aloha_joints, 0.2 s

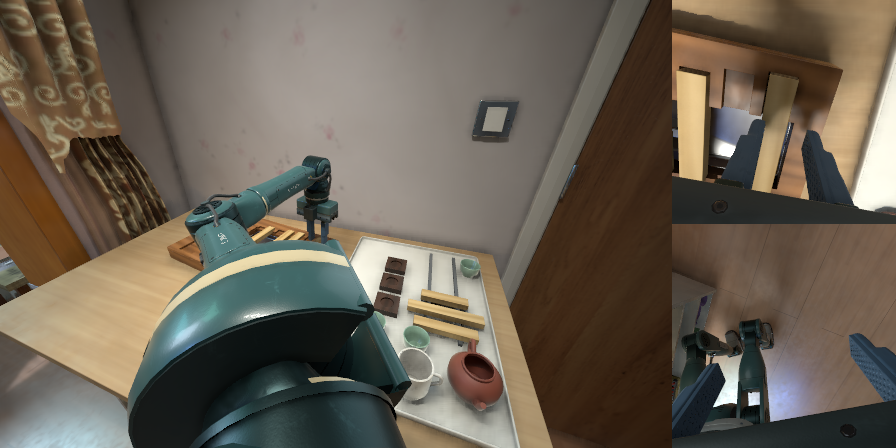R joints -4 122 30 109 -51 100 -148, 336 -344 1115, 0 0 -100, 0 -100 0, 110. L joints 113 113 -101 74 -101 99 6, 172 720 871, -2 -2 -100, 71 -71 0, 34. Torso joints 313. Base. Head 75 29. Camera 53 88 1268, 23 85 -48, 96 -27 0
[1.968, 1.975, -1.761, 1.296, -1.766, 1.723, 0.111, 0.31, -0.069, 2.126, 0.524, 1.901, -0.895, 1.745, -2.579, 1.00, 0.313, 0.000, 0.000, 0.000, 1.302, 0.500]

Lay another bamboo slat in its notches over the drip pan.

[2.010, 1.965, -1.799, 1.420, -1.760, 1.748, 0.159, 0.31, -0.070, 2.124, 0.522, 1.903, -0.898, 1.743, -2.578, 1.00, 0.314, 0.000, 0.000, 0.000, 1.300, 0.500]
